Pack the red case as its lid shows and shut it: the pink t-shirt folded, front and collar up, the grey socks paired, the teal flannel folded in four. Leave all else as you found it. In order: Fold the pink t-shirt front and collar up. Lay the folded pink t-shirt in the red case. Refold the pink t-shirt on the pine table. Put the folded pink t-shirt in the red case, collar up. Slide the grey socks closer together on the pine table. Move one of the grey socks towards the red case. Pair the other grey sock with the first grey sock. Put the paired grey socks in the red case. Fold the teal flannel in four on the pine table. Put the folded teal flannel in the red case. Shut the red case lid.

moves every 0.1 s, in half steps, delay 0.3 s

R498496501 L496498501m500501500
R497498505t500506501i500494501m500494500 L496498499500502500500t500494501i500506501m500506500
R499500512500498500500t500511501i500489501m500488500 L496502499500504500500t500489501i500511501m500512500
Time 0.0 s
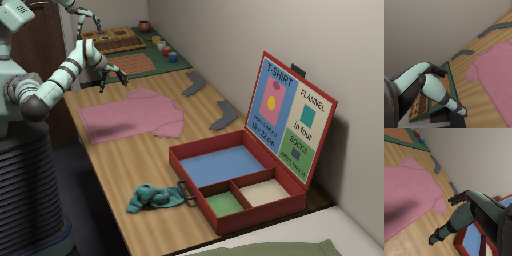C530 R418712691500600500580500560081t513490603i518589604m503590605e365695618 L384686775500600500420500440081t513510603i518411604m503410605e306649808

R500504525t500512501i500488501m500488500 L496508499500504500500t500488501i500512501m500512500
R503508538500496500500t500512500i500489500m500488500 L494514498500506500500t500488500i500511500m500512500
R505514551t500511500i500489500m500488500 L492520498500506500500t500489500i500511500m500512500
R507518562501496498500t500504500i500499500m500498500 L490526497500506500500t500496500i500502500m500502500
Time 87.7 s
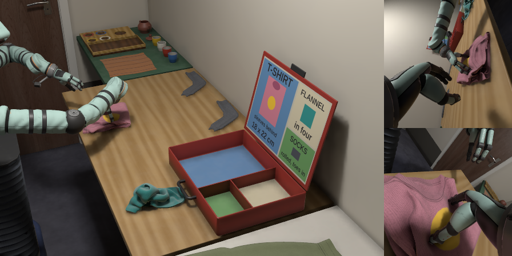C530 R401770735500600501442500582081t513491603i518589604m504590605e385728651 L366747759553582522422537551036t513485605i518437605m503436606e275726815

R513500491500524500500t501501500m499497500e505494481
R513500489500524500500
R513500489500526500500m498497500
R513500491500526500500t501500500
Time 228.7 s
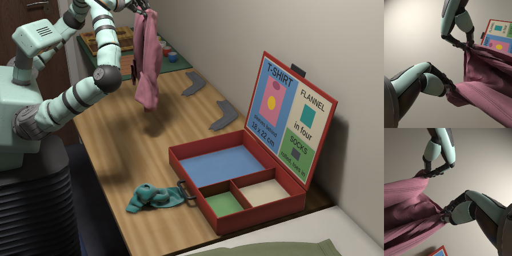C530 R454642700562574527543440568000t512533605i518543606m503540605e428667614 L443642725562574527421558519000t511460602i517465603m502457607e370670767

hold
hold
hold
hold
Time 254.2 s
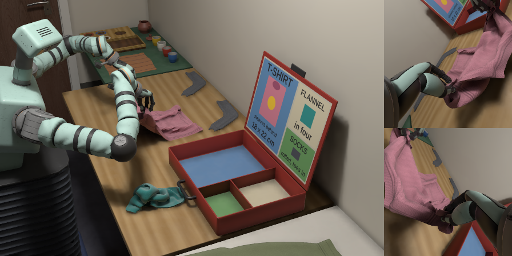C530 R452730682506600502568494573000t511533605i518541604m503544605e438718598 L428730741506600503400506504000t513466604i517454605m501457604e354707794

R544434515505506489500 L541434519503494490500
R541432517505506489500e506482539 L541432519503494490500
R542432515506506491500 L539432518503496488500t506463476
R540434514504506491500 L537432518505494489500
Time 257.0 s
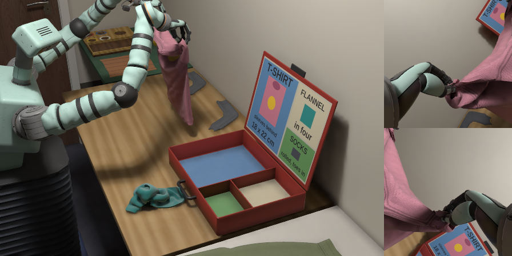C530 R487669695531594513573467560000t510533605i518540604m503544605e437688626 L462669757532594513406533491000t513466604i517454605m503457604e373682773

hold
hold
hold
hold
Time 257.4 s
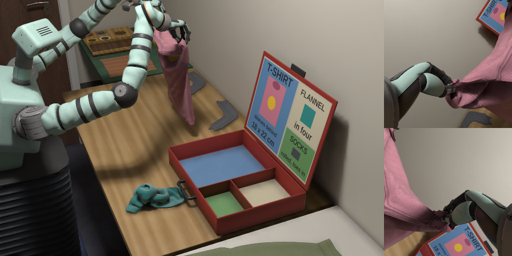C530 R487669695531594513573467560000t510533605i518540604m503544605e437688626 L462669757532594513406533491000t513466604i517454605m503457604e373682773

hold
hold
hold
hold
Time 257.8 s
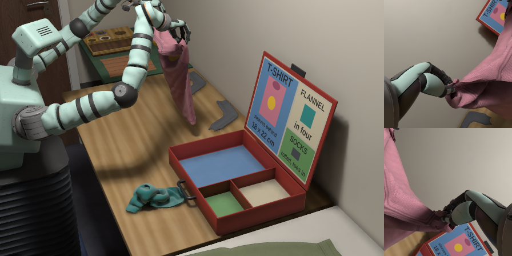C530 R487669695531594513573467560000t510533605i518540604m503544605e437688626 L462669757532594513406533491000t513466604i517454605m503457604e373682773

hold
hold
hold
hold
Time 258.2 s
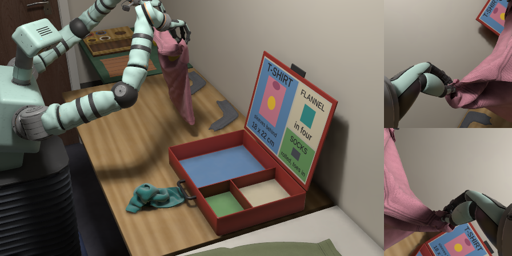C530 R487669695531594513573467560000t510533605i518540604m503544605e437688626 L462669757532594513406533491000t513466604i517454605m503457604e373682773

hold
hold
hold
hold
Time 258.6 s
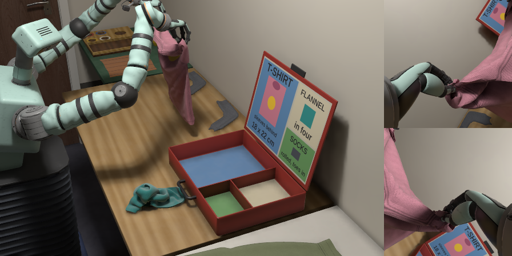C530 R487669695531594513573467560000t510533605i518540604m503544605e437688626 L462669757532594513406533491000t513466604i517454605m503457604e373682773

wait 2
R502500499502502499500 L499500502501500498500
R509504498503502497500 L502504507501498496500
R515508498503502495500 L509510513502498494500
R519514497503502495500 L512514516502498494500
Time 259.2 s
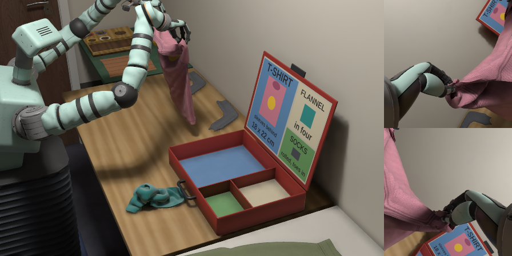C530 R487670695532594513573467560000t510533605i518540604m503544605e438688626 L462669757532594513406533491000t513466604i517454605m503457604e373682773

R521518497503502495500 L514518516502498494500
R519522497503502495500 L512520518502498494500
R515522498503502495500 L509522515502498492500
R509524496503502495500 L504526509502498492500
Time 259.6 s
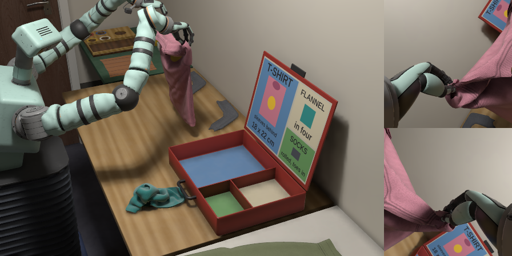C530 R492673695535593515573463558000t510533605i518540604m503544605e439692625 L465673760535592515408537490000t513466604i517454605m503457604e373686775

R500528494502502494500 L495528503
R489532493 L488530499501500496500
R484536490501500496500 L483534495
R478540488 L477540492501500498500
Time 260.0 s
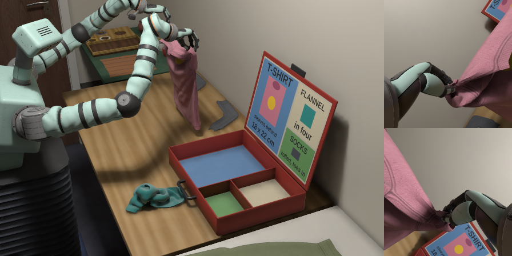C530 R495679694539591517572459556000t510533605i518540604m503544605e440698622 L467679763539590516410541489000t513466604i517454605m503457604e372691778

R472544487502500499500 L471544491501500496500
R470546488502500499500 L468546488
R469546486501500498500 L468548490501500498500
R469546486501500498500 L470548490501500498500
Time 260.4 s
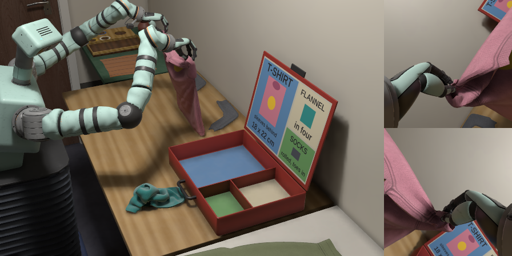C530 R492688692542589517571456555000t510533605i518540604m503544605e441705614 L463688762542589517411544489000t513466604i517454605m503457604e367697784

R471546486501500496500 L470546488501500498500
R468548488 L469546486501500498500
R467548485501500498500 L467550485501500498500
R467548485501500498500 L466550487501500498500
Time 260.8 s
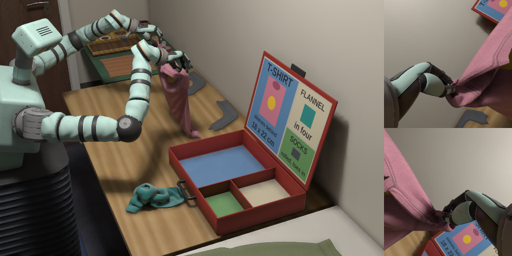C530 R485699689544588518570454555000t510533605i518540604m503544605e440713607 L457699760544588518412547490000t513466604i517454605m503457604e361703789

R465550485501500498500 L464550487502500499500
R462550486501500498500 L463550484502500499500
R463550484501500498500e490542477 L463550484501500498500
R463548484501500496500e488542476 L462550486501500496500
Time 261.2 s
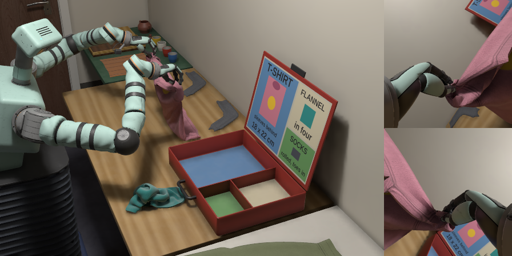C530 R479710686546587519569452554000t510533605i518540604m503544605e438721599 L450710757546587519413549490000t513466604i517454605m503457604e356709793

R465548485 L465548485
R464546487501500498500 L465546485501500498500
R463548484501500496500 L463548484501500496500
R461548484501500496500 L461550484503500497500
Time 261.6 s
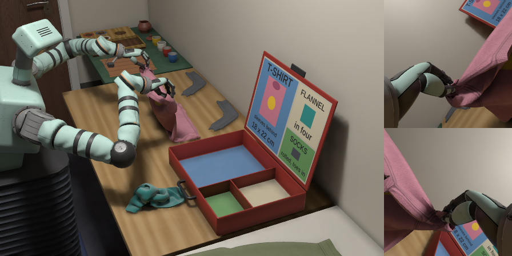C530 R471722683548585520567449554000t510533605i518540604m503544605e435729593 L442722753549585520415551491000t513466604i517454605m503457604e351716796

R461550484501500496500 L461550484503500497500
R461552484501500496500 L461552484501500496500
R463548484501500496500 L463548484501500496500
R466542487503500497500 L466542487503500497500
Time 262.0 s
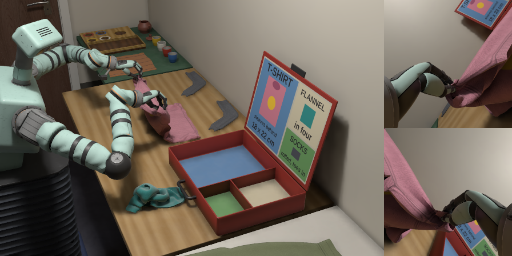C530 R463733680551583521566447553000t510533605i518540604m503544605e431737588 L434733750551583521416554492000t513466604i517454605m503457604e346723797

R473530491501500496500 L476530490503500497500e488520499
R481518493501500496500 L484518492
R491506496 L491506496
hold
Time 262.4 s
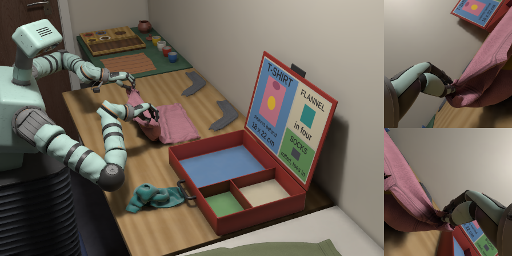C530 R455744677553581523564444553000t510533605i518540604m503544605e426744584 L427744747554581522418557492000t513466604i517454605m503457604e342730797

L498498499
hold
hold
L498496499501500498500
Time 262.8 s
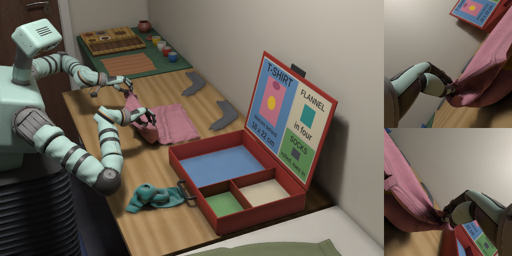C530 R454746676554581523563443552000t510533604i518540604m503544605e425745583 L425746746554581522418557492000t513466604i517454605m503457604e341730797

hold
R500498500
hold
hold
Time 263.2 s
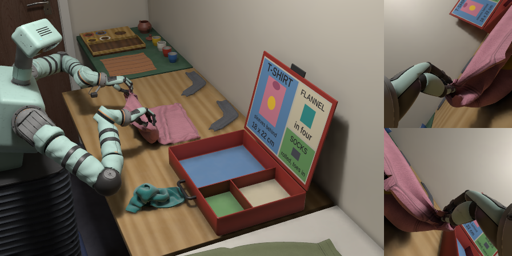C530 R454746676554581523563443552000t510533604i518540604m503544605e425745583 L425746746555581522418557493000t513466604i517454605m503457604e341731797

hold
hold
B496500500
B483500500
B468500500
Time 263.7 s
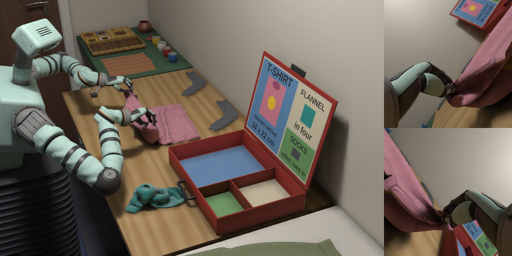C530 R454746676554581523563443552000t510533604i518540604m503544605e425745583 L425746746555581522418557493000t513466604i517454605m503457604e341731797

B458500500
B457500500
B464500500
B479500500
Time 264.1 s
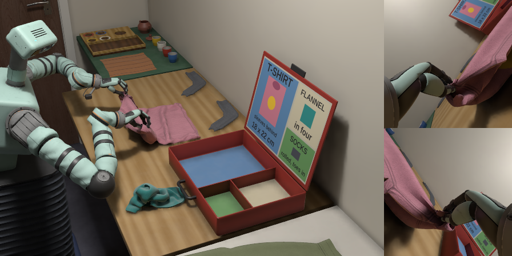C530 R443746672554581523563443552000t510533605i518540604m503544605e413745578 L414746741555581522418557493000t513466604i517454605m503457604e330730792

hold
hold
hold
hold
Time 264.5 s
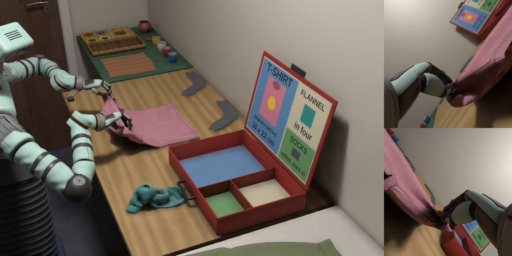C530 R433745667555581523563442552000t510533605i518540604m503544605e404745574 L404745737555580523419558493000t513466604i517454605m503457604e320731788

hold
hold
hold
hold
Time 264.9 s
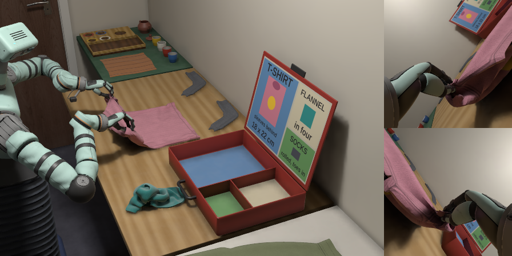C530 R433746668554581523563443552000t510533604i518540604m503544605e404745574 L405746737555581522419557493000t513466604i517454605m503457604e321730789

hold
hold
hold
hold
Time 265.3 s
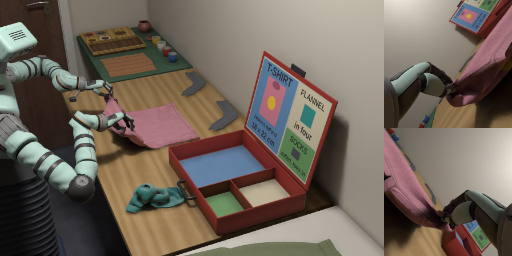C530 R434746668554581523563443552000t510533604i518540604m503544605e404745574 L405746738555581522418557493000t513466604i517454605m503457604e321731788

hold
R496500499497500505500 L496500499498500506500
R491504496495500511500 L491504496495500511500
R487508495494498515500 L487508495494500517500
R484512492491498518500 L483512494493502519500
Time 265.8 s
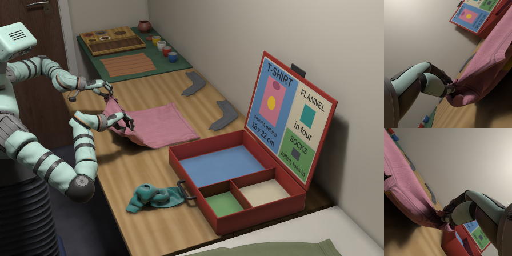C530 R434746668554581523563443553000t510533604i518540604m503544605e405744574 L405746738554581522418557492000t513466604i517454605m503457604e321730789

R480516491491500520500 L480516491493502521500
R478518490490500522500 L478518490493500521500
R480518491490498522500 L478518490493500521500
R480516491491498520500 L478518490493502521500
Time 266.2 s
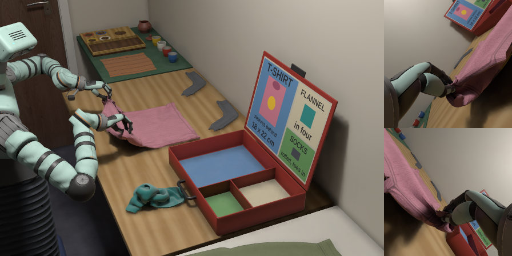C530 R431749666543588518569455556000t510533604i518540604m503544605e405743574 L402749736543588518411545491000t513466604i517454605m503457604e321728789

R479516493492500516500 L479516493493502519500
R477514492492500514500 L479514493494500517500
R478514490494498515500 L477514492494500515500
R478514490495498513500 L476514490495502513500
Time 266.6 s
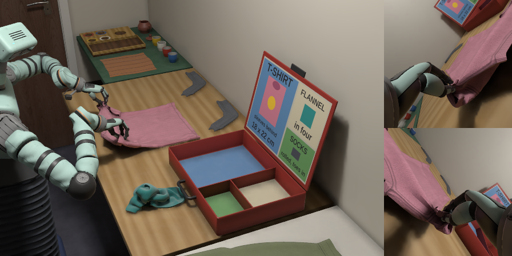C530 R426754664529595512575470559000t510533604i518540604m503544605e406741574 L397754734529595512405530489000t513466604i517454605m503457604e321727789

R478516490495500513500 L478514490495502513500
R479516493494500515500 L481514493495500513500
R485516494494498515500 L485516494494500515500
R489516495495498513500 L489518495494502515500
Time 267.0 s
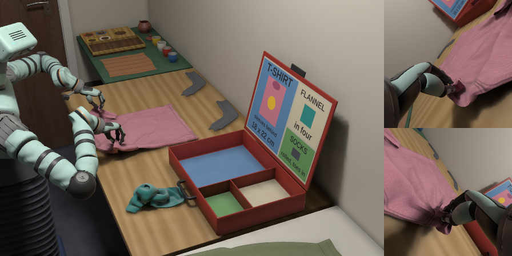C530 R421758662519598508577481561000t510533604i518540604m503544605e406741573 L392758732519598508403519489000t513466604i517454605m503457604e321727789

R493518496496500509500 L493520496496502509500
R494522498497500505500 L495522497498500506500
R496520499497500505500 L496520499498500506500
R498514499 L498514499
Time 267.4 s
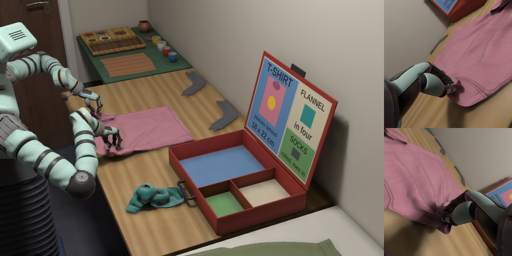C530 R418763661508600504578491562000t510534604i518540604m503544605e405741573 L389763731508600503401509489000t513466604i517454605m503457604e320727789

R498506499 L498506499
hold
hold
hold
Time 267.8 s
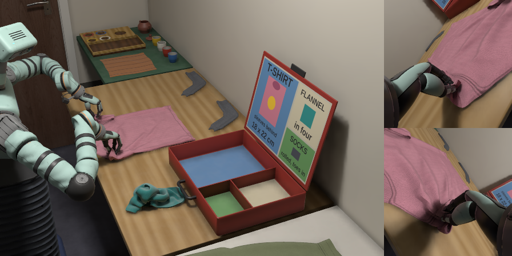C530 R417767661505600502578495562000t510534604i518540604m503544605e405743573 L388767731505600502401506489000t513466604i517454605m503457604e320729789

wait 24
Rt508537477i497480487m501487493 Lt505464477m501510494
Rt505524488i499491495m501496497 Lt503477488i499513493m501502497
R496498499t503498498i500511501m500511500 Lt500503498i500494499m500487500
Rt502481500i500521501m499515500 Lt499520500i501482500m500482501
R498496499t502476501i498524501m499520501 Lt500524501i503480501m499479501
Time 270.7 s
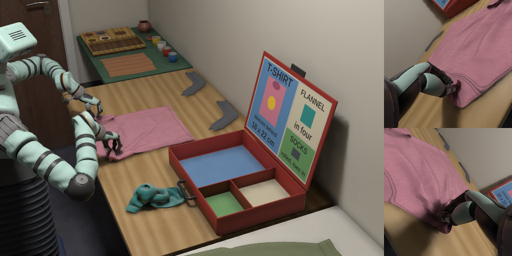C530 R417767661505600502578495562000t511534604i519540604m504545605e405743573 L388767731505600502401506489000t513466604i516454605m505456604e320729789

Ri498518500m500513500 Li502485501m499487501
Rt500492500i498508500 Lt500508500i501495500m499494500
Ri499502500m500501500 Lm500499500
hold
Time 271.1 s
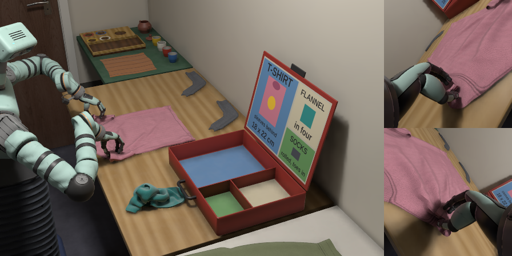C530 R417767661505600502578495562037t513514605i519564605m503565605e405743573 L388767731505600502401506489038t513486605i518434605m504435605e320729789

hold
Lt500499500
L496496499
R497496497 L494496498
R495496497 L494496498
R495496497
R497494497 L496496501
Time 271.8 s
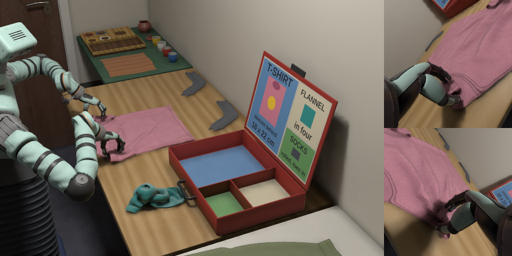C530 R417767661505600502578495562041t513512604i518566605m503566605e405742573 L388767731505600502401506489041t513487604i518434605m504434605e320729789

R497494497 L494494500
R495496497
L496496499
R499496498 L496496499
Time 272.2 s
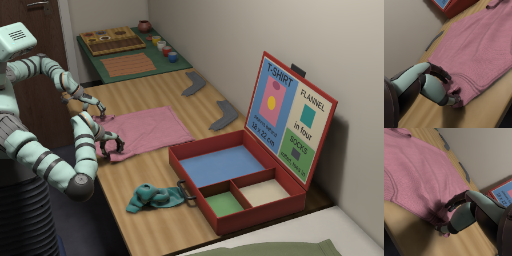C530 R417767660505600502578495562041t513512604i518566605m503566605e404742572 L387767731505600502401506489040t513487604i518434605m504434605e319729789

hold
hold
hold
R499498502499500502500 L500500500499500504500
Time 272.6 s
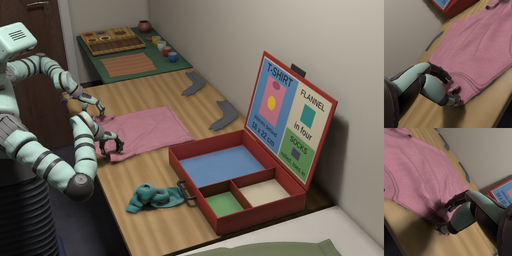C530 R416767659505600502578495562041t513512604i518566605m503566605e404742572 L387767731505600502401506489040t513487604i518434605m504434605e319729789

R503500503498500506500 L502502501498500506500
R507504504497500505500 L505504503498500506500
R511508507497500505500 L507508506498500506500
R513508507496500507500 L507508506498500508500
R511506507496500507500 L507508504498500508500
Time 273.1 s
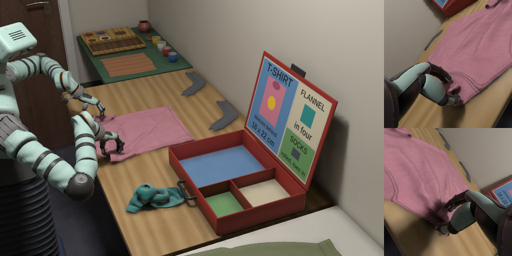C530 R417767660503600501578497562041t513512604i518566605m503566605e405742573 L387767731502600501401503489040t513487604i518434605m504434605e320729789

R507504506497500505500 L505506503498500506500
R505502503497500503500 L503504503499500504500
hold
hold
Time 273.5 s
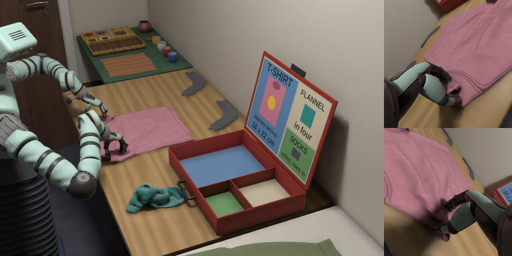C530 R420770662497600498578503562041t513512604i518566605m503566605e406742575 L389770732497600500401497489040t513487604i518434605m504434605e321729789

R498498499
hold
Rt500503500i500497500m500497500 Lt500497500i500503500m500503500
Rt500506500i500495500m500495500 L500498500t500495500i500505500m500505500
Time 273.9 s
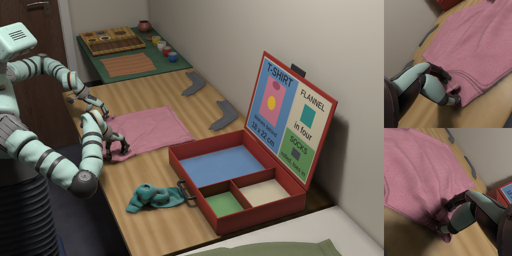C530 R420770662496600497578505562041t513512604i518566605m503566605e406742576 L389770733496600500401496489040t513487604i518434605m504434605e321729789

R499496502i500495500m500495500 Lm500505500
Rt500505500i500495500m500495500 Lt500496500i500505500m500505500
Rt500504500i500495500m500495500 Lt500496500i500504500m500505500
Rt500504500i500495500m500495500 Lt500496500i500504500m500505500
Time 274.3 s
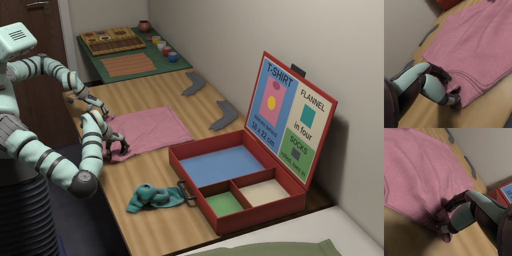C530 R420770662496600497578505562034t513516604i518563605m503562605e407742576 L390771733496600500401496489034t513484604i518437605m504438605e321729789

Rt500504500i500495500m500495500 Lt500496500i500504500m500505500
Rt500504500i500495500m500495500 Lt500496500i500504500m500505500
Rt500505500i500495500m500495500 Lt500496500i500504500m500505500
Ri500495500m500495500 Lt499496500i500504500m500505500
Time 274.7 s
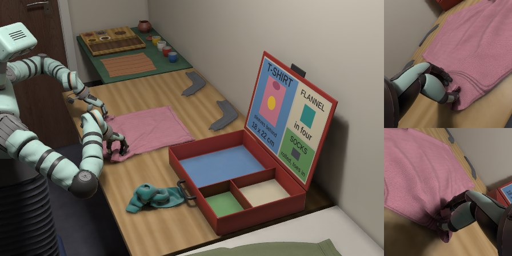C530 R421770662496600497578505562023t513521605i518557605m503556605e407742576 L390771733496600500401496489024t513479604i518442605m504443605e321729789

Rt499505500i500495500m500495500 Lt499496500i500505500m500505500
Rt499505500i500494500m500494500 Lt500496500i500505500m500505500
Rt500505500i500494500m500494500 Lt500495500i500505500m500506500
Rt500506500i500494500m500494500 Lt500495500i500505500m500506500
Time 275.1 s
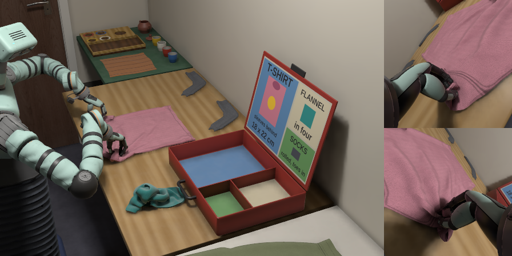C530 R421770662496600497578505562013t513525605i518551606m503550606e407742576 L390771733496600500401496489014t513475605i518447605m504449605e321729789

Rt500506500i500493499m500494499 Lt500495500i500505500m500506500
Rt500507499i500493498m500493499 Lt500495500i500506500m500506500
Rt500507499i500495498m500495499 Lt500494499i500506499m500506499
Rt502520493i498488495m501493496 Lt500492499i499507498
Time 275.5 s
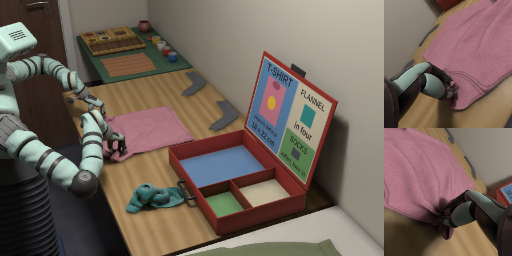C530 R421770662496600497578505562003t513530605i518545606m503544606e407742576 L390771733496600500401496489003t513470605i518453606m504456606e321729789

Rt504534483i497479489m502488492 Lt501489497i499506498m500505497
Rt506542473i497472483m502484489 Lt503474489i498515493m501510494
Rt507541474m502484490 Lt505462478i497525486m502515490
Lt506459474i497528484m503517490
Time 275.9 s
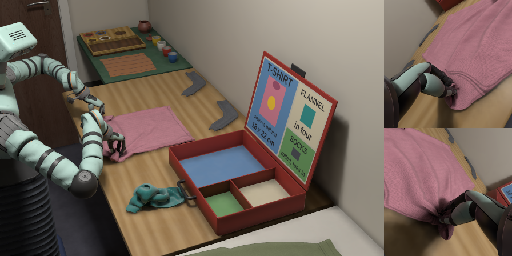C530 R421770662496600497578505562000t512530606i516543606m503543607e407742576 L390771733496600500401496489000t513470606i518457606m503458607e321729789

Lm503516490
hold
L500498500t506459474
R500498500 Lm502516490
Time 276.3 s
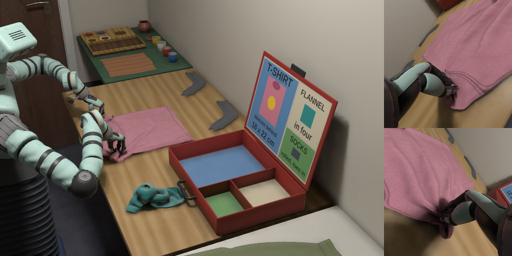C530 R421770662496600497578505562000t513532605i518543606m503542606e407742576 L390771733496600500401496489000t512468605i518457606m503459606e321729789

L501496498
hold
L500498500
R500498500 L500498500
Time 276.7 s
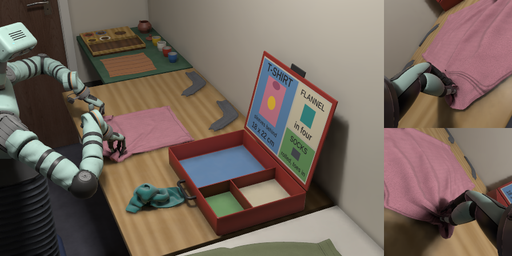C530 R421770662496600497578505562000t513532605i518543606m503542606e407742576 L390770733496600500401496489000t513468605i518458606m503459606e321729789

hold
R499496502 L500498500
hold
R500498500
hold
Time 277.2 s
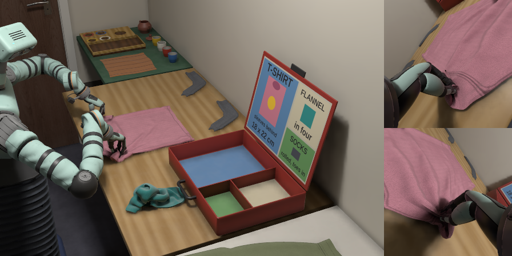C530 R421770662496600497578505562000t513532605i518543606m503542606e407742577 L390770733496600500401496489000t513469605i518458606m503460606e322729788

hold
R498494501 L499494496
R495490505 L503488490
R492484508 L504482486
R491478510 L502478484
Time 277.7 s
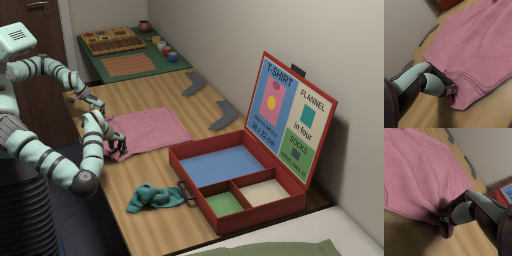C530 R421770663496600497578505562000t513532605i518543606m503542606e407742577 L390770733496600500401496489000t513469605i518458606m503460606e322729788

R489476512 L501476482
R489478510 L503476480
R492484508 L502482484
R494488507 L503486490
